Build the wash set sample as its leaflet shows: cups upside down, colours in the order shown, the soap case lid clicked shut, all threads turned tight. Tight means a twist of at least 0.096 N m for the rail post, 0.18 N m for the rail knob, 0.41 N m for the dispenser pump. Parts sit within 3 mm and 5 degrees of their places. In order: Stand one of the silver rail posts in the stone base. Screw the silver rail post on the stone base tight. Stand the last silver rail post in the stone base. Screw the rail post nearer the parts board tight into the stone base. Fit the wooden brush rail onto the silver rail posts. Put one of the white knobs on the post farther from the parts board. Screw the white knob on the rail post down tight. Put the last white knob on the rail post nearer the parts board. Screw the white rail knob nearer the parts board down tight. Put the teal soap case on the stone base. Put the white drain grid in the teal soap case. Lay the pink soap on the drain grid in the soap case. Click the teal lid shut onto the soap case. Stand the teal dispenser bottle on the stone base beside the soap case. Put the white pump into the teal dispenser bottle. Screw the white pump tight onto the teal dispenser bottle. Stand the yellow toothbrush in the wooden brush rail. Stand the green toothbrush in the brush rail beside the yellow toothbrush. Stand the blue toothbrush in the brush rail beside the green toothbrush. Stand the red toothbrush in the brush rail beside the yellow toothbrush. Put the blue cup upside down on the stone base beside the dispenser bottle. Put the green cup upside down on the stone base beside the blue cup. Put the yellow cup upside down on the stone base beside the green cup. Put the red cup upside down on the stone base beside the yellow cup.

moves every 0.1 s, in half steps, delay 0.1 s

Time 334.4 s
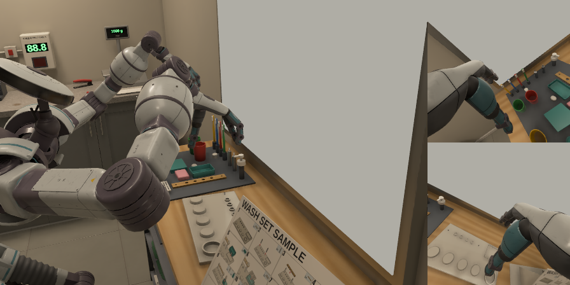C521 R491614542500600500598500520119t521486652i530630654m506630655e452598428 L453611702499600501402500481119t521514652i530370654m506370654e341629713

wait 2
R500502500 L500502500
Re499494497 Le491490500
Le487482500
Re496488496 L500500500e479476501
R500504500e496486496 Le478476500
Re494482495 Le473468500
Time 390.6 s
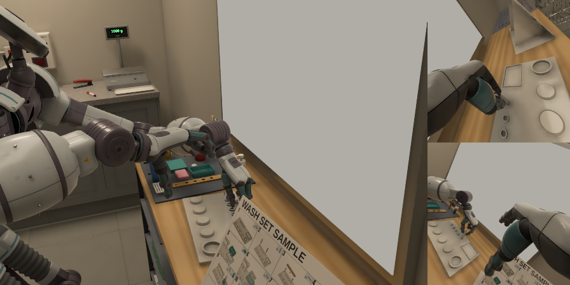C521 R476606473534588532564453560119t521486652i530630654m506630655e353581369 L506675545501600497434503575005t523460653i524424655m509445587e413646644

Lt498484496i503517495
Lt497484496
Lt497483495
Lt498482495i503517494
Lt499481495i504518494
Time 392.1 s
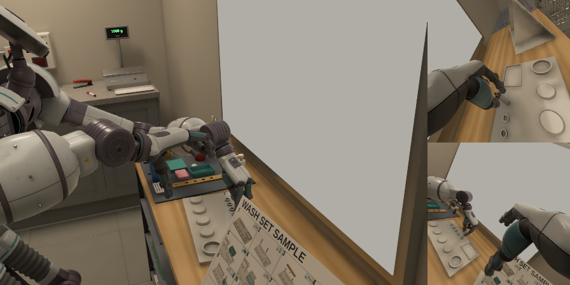C521 R476606473534588532564453560119t521486652i530630654m506630655e353581369 L506675545501600497434503575000t508456653i537427655m509445587e413646644

Lt514506500i488495500
Lt509498499i494503499
Lt504489498i499511498
Lt502483496i502517496
Lt498483496i503517496
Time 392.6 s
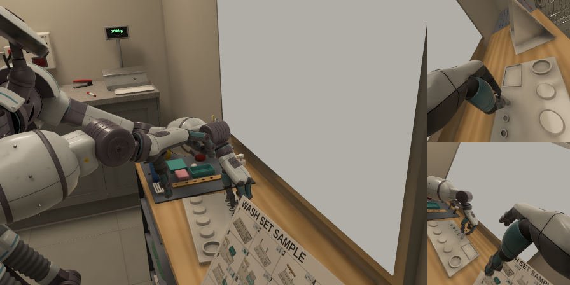C521 R476606473534588532564453560119t521486652i530630654m506630655e353581369 L506675545501600497434503575003t523459653i524425654m509445587e413646644

Li503517495
Lt497484495
L500502500t497483495i503517494
Lt497482495i504518494
Lt497481495i505518494
Lt497480495
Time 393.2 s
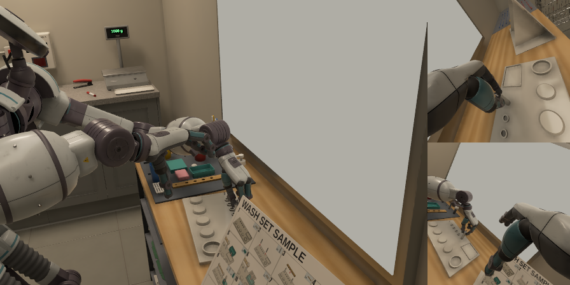C521 R476606473534588532564453560119t521486652i530630654m506630655e353581369 L506675544502600497433503575002t521458654i526426655m509445587e413646644

Lt498480496i502518494
Lt499480496i500517495
Lt501485497i500512496
Lt496490498i501505498
Lt490497498i504497500
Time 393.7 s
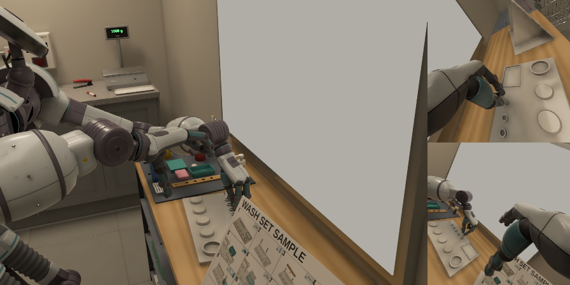C521 R475606473534588532564453560119t521486652i530630654m506630655e353581369 L505674544501600497434503575000t518455655i534434654m509445587e413646645

Lt487499498i504495501
Lt493501498i501492501
Lt504506500i495491501
Lt511508500i489492500
Lt513506500i488494500
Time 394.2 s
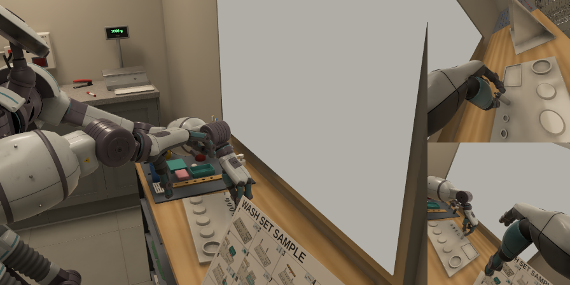C521 R476607473534588532564453560119t521486652i530630654m506630655e353581369 L506675545501600497434503575000t509456653i536426655m509445587e413646644

Lt499499500i501501500
Lt503501500i497499500m500501505
Lt503502500i496499500m500501506
hold
Lt502501500i497500500
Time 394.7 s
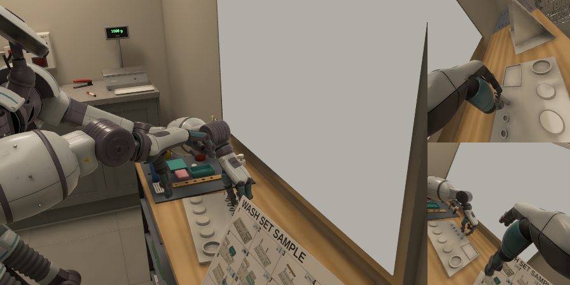C521 R476606473534588532564453560119t521486652i530630654m506630655e353581369 L506675544501600497434503575007t519461654i526421655m509446591e413646644

Lt501502500i499498500
hold
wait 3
L503500499
hold
hold
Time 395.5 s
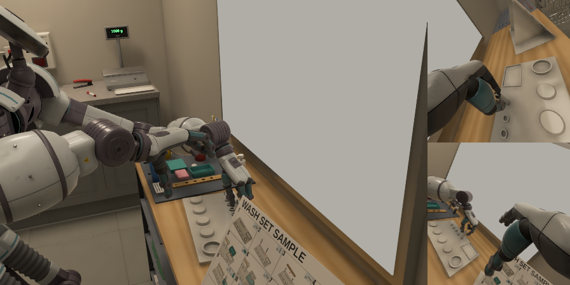C521 R476606473534588532564453560119t521486652i530630654m506630655e353581369 L506675544501600497434503575012t521465654i523419655m509446593e413646644

hold
Lt500496500i500503500
Lt500494500i500505500
Lt500494500i501505500
Lt500494500i501505500
Lt500500499i501505500
L500500500t500495498i500503499
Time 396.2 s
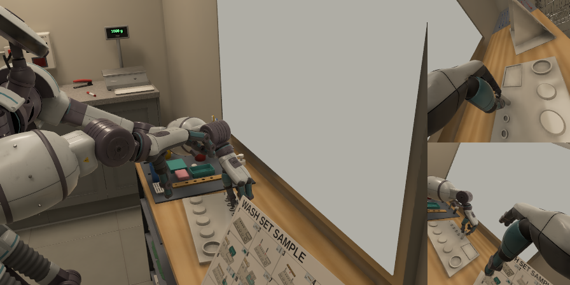C521 R476606473534588532564453560119t521486652i530630654m506630655e353581369 L506675545501600497434503575005t521460654i524424655m509446593e413646644

Lt501482494i502515494m500500497
Lt503469489i504526489m500501496
Lt504464485i506532485
Lm500500496
Lt504466486m500500496
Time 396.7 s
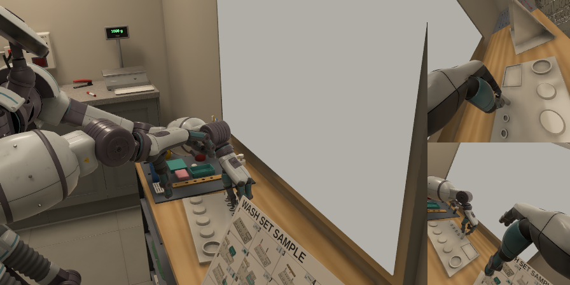C521 R476606473534588532564453560119t521486652i530630654m506630655e353581369 L506675545501600497433503575001t521457653i524426654m509447589e413646644

Lm500500496
Lm500500496
L501498498500502500500
L501498498500508500500m500500496
L500498500500514500500
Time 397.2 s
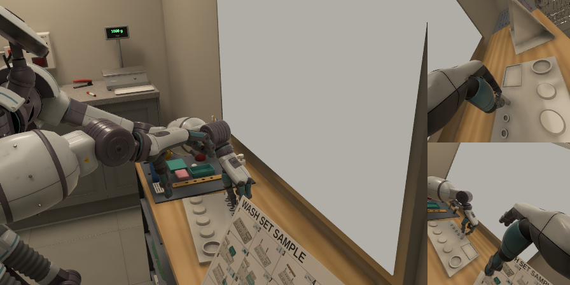C521 R476606473534588532564453560119t521486652i530630654m506630655e353581369 L506675545501600497434503575001t521457653i525426654m509446583e413646644

L501498498500516500500t504466486m500499497
L501498498500516500500
L501498498500518500500
L501498498500516500500m500499499
L501498498499510502500
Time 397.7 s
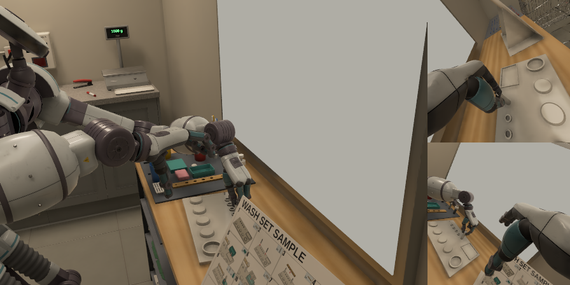C521 R476606473534588532564453560119t521486652i530630654m506630655e353581369 L507675545501600498446503584001t522457653i525426654m509445580e414645644

L500498500499508502500
L500498500500506500500
L499498497500506500500
L499498497500506500500
L499498497500508500500
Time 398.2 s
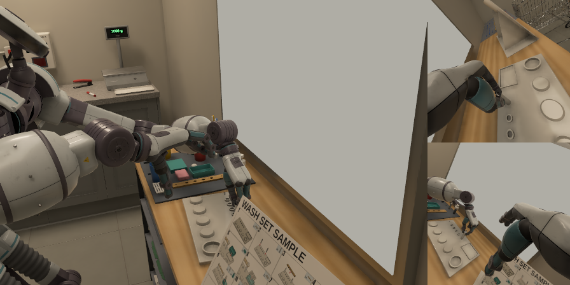C521 R476606473534588532564453560119t521486652i530630654m506630655e353581369 L507675545501600497451503587002t523457653i525426654m509444579e415644643

L498498499500512500500
L498498499500514500500
L499498497499510502500
L499498497499508502500
L498498499500508500500
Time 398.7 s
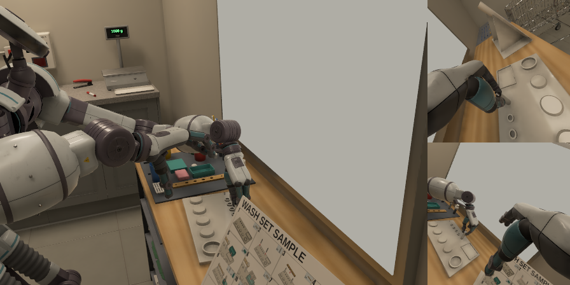C521 R476606473534588532564453560119t521486652i530630654m506630655e353581369 L507675545500600497459503591002t524457653i524426654m509444579e416643642

L498498499500506500500
L499498497500506500500
L499498497500506500500
L498498499500506500500
L498498499500506500500
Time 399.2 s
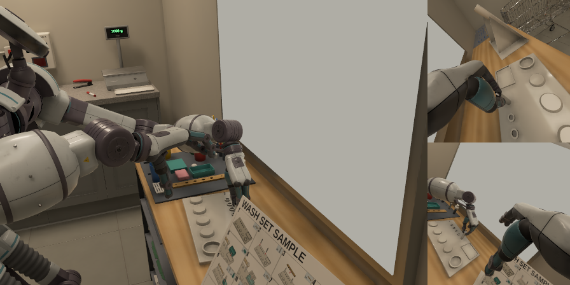C521 R476606473534588532564453560119t521486652i530630654m506630655e353581369 L507675545501600498464503593002t524457653i524426654m509444579e417643642

L499498497499506502500
L497498496499506502500t500467486
L497498498500506500500
L497498498500508500500
L500500500500500500500
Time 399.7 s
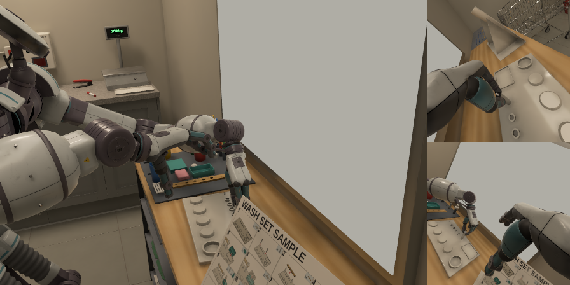C521 R476606473534588532564453560119t521486652i530630654m506630655e353581369 L507675545501600497468503595002t525457653i524426654m509444579e417642641

hold
hold
Lt499467486i506533485
hold
hold
L498500499500506500500
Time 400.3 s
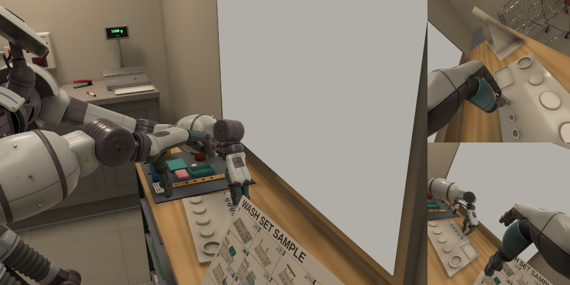C521 R476606473534588532564453560119t521486652i530630654m506630655e353581369 L507675545500600497467503594002t524457653i524426654m509444579e417642641

L500498500500512500500
L501498498500514500500
L499498497500514500500
L498498499500512500500t497467486
L500498500500508500500
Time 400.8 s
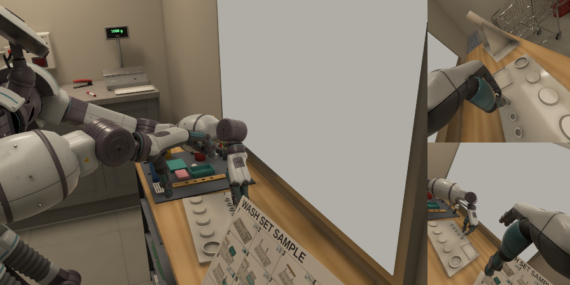C521 R476606473534588532564453560119t521486652i530630654m506630655e353581369 L507675545501600497477503597002t524457653i524426654m509444579e419642640

L500498500499506502500
L500500500500500500500
hold
hold
L500500500500500500500
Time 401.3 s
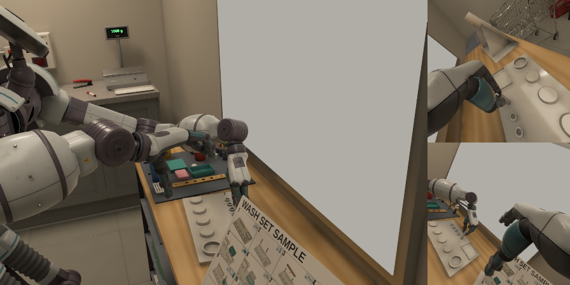C521 R476606473534588532564453560119t521486652i530630654m506630655e353581369 L507675545501600497478503598002t524457653i524426654m509444579e419641639

hold
Lt497476491i504524490
Lt499493498i501507498
Lt500501500i500499500
hold
Lt500501500
Li500500499
Lt500503500i500497500
Lt499508500i499493500m500500502
Lt498508499i499492500m500500505
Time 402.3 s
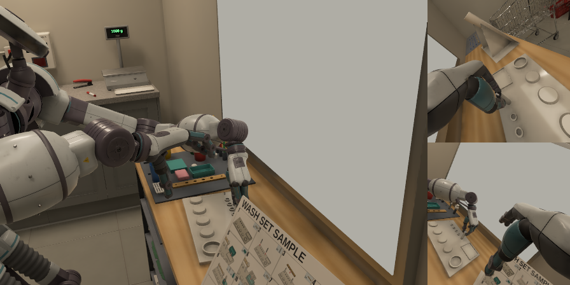C521 R476606473534588532564453560119t521486652i530630654m506630655e353581369 L507675545501600497478503598006t524460653i524423654m509444579e419641639

Lt498505500i499496500m500501505
Lm500502509
Lm500501508
L500498500
L500488500m500500503
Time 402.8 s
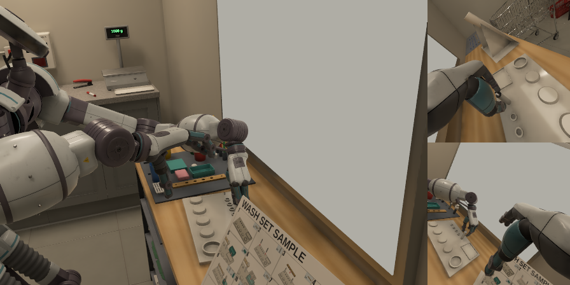C521 R476606473534588532564453560119t521486652i530630654m506630655e353581369 L507675545501600497478503598016t522468653i523416655m509446589e419641639

L500478500m500500502
L499464502
L499454502
L502448505
L500450509500498500500
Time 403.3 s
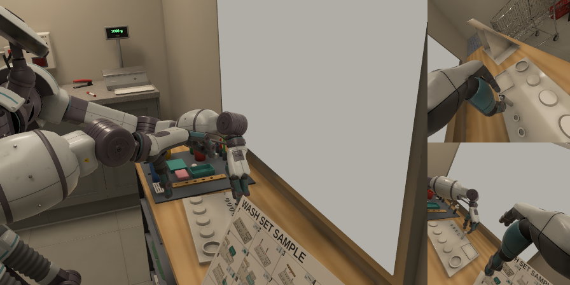C521 R476606473534588532564453560119t521486652i530630654m506630655e353581369 L507668545501600497478503598016t522468653i523416655m509446592e420639640

L499456511
L500462516500498500500
L501460535502496501500
L502460558501494503500
L500472582499492502500e477484554
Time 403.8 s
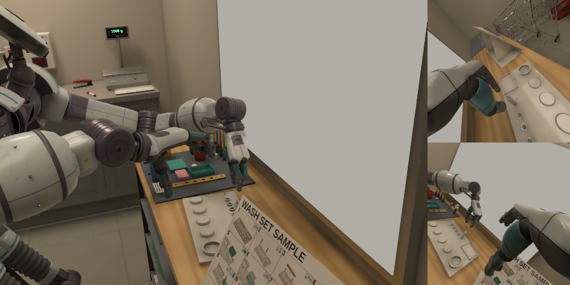C521 R476606473534588532564453560119t521486652i530630654m506630655e353581369 L507656550501600498476502597016t522468653i523416655m509446592e421634644

L501490601500490500500e467490564
L501496608500490500500e463494562
L501500606502490501500e462496556
L502500604502490501500e464494553
L502500604501490503500e463492550
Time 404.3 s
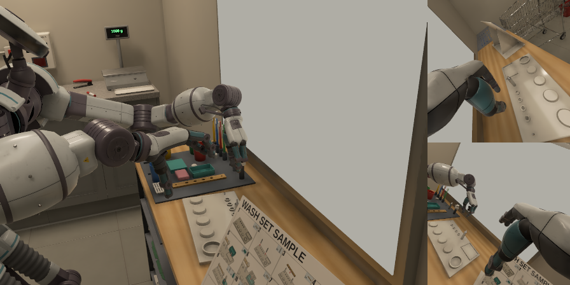C521 R476606473534588532564453560119t521486652i530630654m506630655e353581369 L507652576501600498468502595016t522468653i523416655m509446592e413631659

L501502606501490503500e462492548
L502500607500490500500e463490546
L501500606500490500500
L501500606502490501500
L501500606502490501500
